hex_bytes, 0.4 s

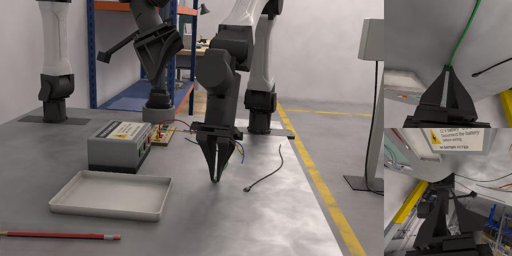R -82 128 809, 41 70 -58, 21 55 81, 20. L 60 294 683, -11 91 -39, 96 0 -27, 9. Camera 1168, 1 28 96, 100 -4 0

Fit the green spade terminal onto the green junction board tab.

800800800800800800BD17AD80B7137FB80E806FFF
